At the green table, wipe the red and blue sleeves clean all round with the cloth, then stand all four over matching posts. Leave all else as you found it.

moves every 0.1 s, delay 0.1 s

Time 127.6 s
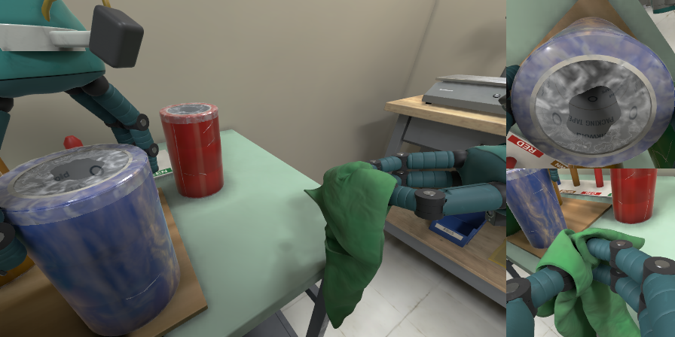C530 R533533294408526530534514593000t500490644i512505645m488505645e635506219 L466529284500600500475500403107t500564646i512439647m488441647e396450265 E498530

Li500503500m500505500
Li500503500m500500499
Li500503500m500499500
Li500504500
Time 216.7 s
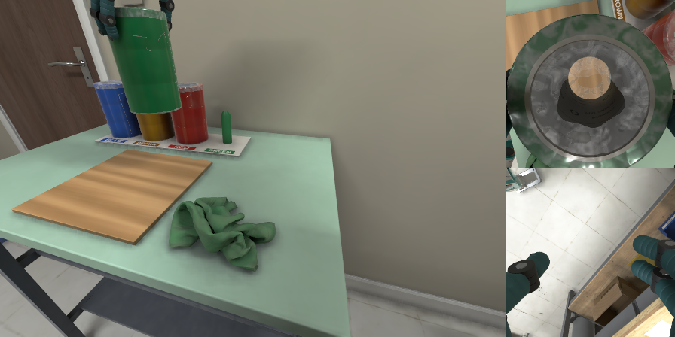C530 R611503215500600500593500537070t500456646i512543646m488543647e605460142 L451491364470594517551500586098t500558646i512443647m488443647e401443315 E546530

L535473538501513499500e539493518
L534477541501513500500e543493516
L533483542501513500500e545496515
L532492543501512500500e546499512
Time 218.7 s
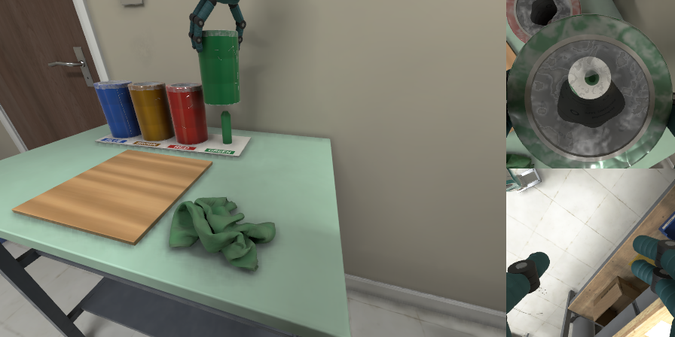C530 R611503215500600500593500537070t500456646i512543646m488543647e605460142 L480498401479594527579500561098t500558646i512443647m488443647e441448330 E546530

L504513499
L505519499
L503526499
L501532499
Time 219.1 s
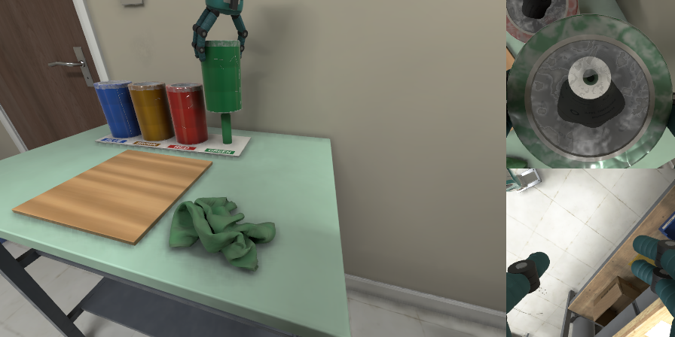C530 R611503215500600500593500537070t500456646i512543646m488543647e604461142 L481504401479594527579500561098t500558646i512443647m488443647e441450331 E546530

L500536500501500500500
L500539500
L500535500
L501529499t500474500i500523501m500523501
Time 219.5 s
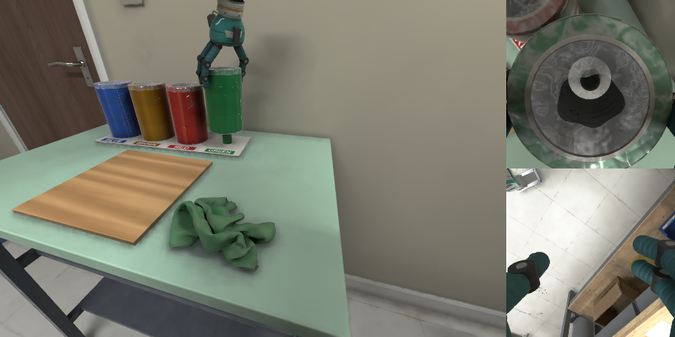C530 R611503215500600500593500537070t500456646i512543646m488543647e605461142 L481521401479594527579500561098t500558646i512443647m488443647e440457332 E546530

L501517499t500491501i500508501m500508501
L500507499t500501500i500499500m500499500
L500500500t500502500i500498500m500498500
Lt500503500i500497500m500497500
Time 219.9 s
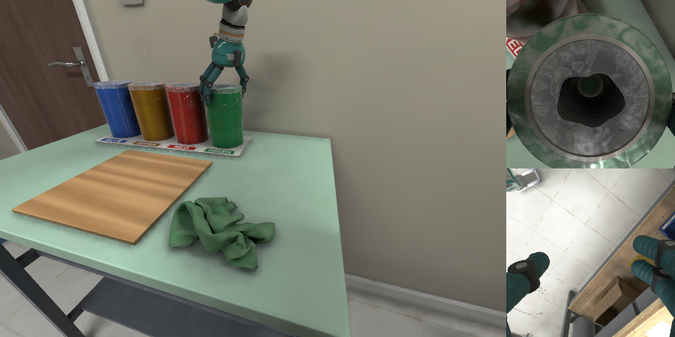C530 R611503215500600500593500537070t500456646i512543646m488543647e604460142 L481530401479594527579500561100t500559646i512442647m488441647e441461333 E546530

Lt500503500i500496500m500496500
Lt500510500i500490500m500490500
Li500492500m500492500
hold
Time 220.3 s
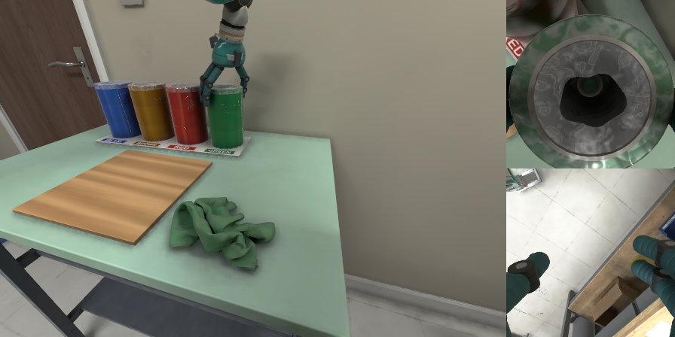C530 R611503215500600500593500537070t500456646i512543646m488543647e604461142 L481530401479594527579500561111t500565646i512436647m488436647e441461333 E546530

Lt500501500
hold
hold
hold
L500494500
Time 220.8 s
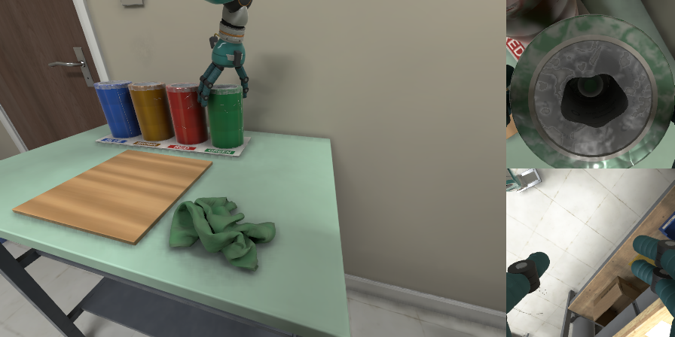C530 R611503215500600500593500537070t500456646i512543646m488543647e605461142 L481530401479594527579500561122t500570645i512431647m488431647e441461333 E546530

L500486500
L500477499
L500470496
L503468488e493481497
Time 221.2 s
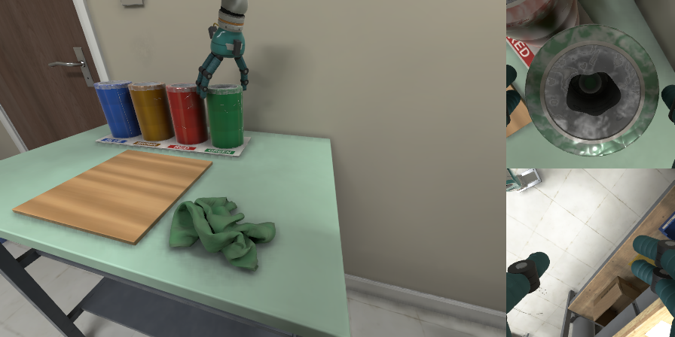C530 R611503215500600500593500537070t500456646i512543646m488543647e605461142 L481522400479594528579500561122t500570646i512431647m488431647e441459332 E546530

L506472477
L509478463
L511482452
L512484447
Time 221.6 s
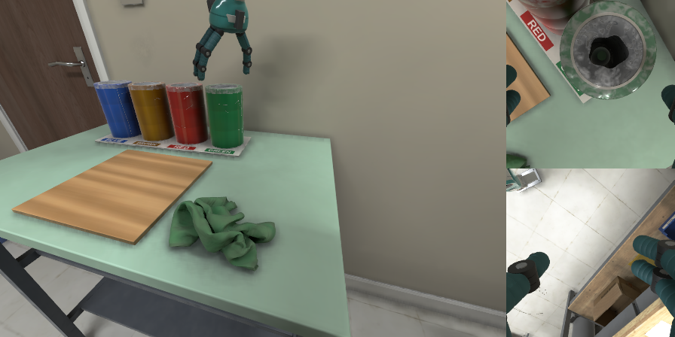C530 R611503215500600500593500537070t500456646i512543646m488543647e605460142 L484511388479594528579499561122t500570646i512431647m488431647e435451331 E546530

L513485445
L514485444
L514486445
L513487450e503491498
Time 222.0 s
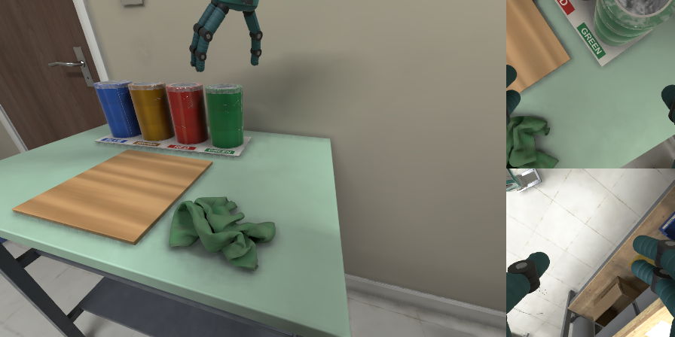C530 R611503215500600500593500537070t500456646i512543646m488543647e605460142 L490504364480594528579499561122t500570646i512431647m488431647e430446329 E546530

L511489458e506490498
L507493471
L504496485
L502499494
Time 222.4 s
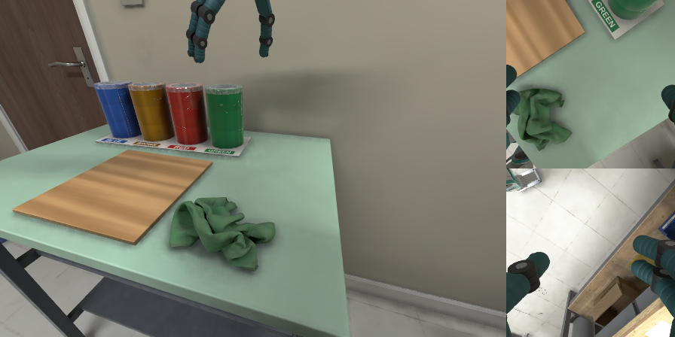C530 R611503215500600500593500537070t500456646i512543646m488543647e604461142 L494500348479594528579499561122t500570646i512431647m488431647e431443328 E546530

hold
hold
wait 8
L501500500
hold
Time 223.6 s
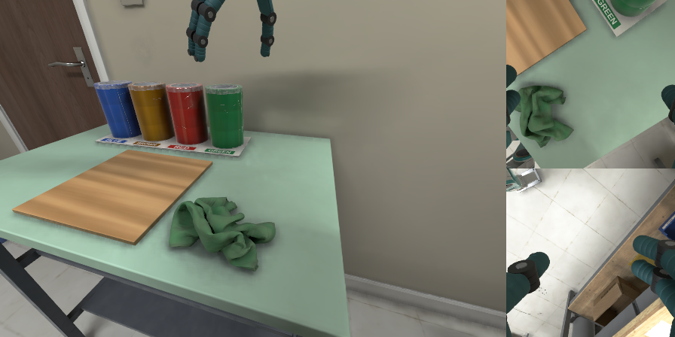C530 R611503215500600500593500537070t500456646i512543646m488543647e605461142 L494500347479594528579499561122t500570646i512431647m488431647e431443328 E546530

hold
hold
hold
hold
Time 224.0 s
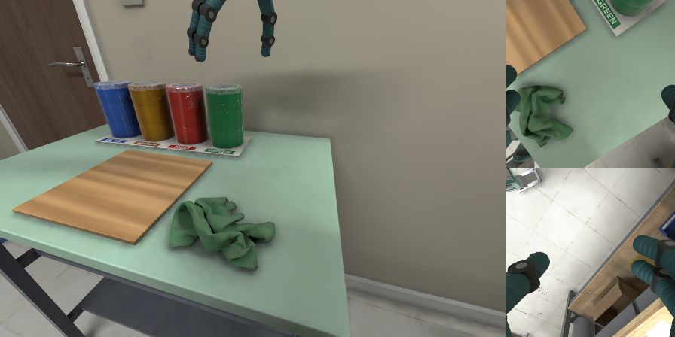C530 R611503215500600500593500537070t500456646i512543646m488543647e605461142 L494500347479594528579499561122t500570646i512431647m488431647e431443328 E546530

hold
hold
hold
hold
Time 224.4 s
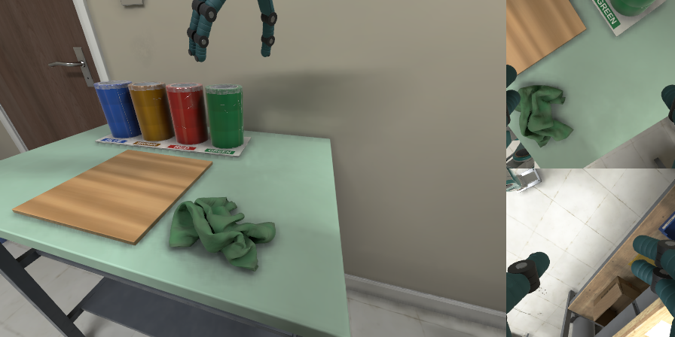C530 R611503215500600500593500537070t500456646i512543646m488543647e605461142 L494500347479594528579499561122t500570646i512431647m488431647e431443328 E546530

done
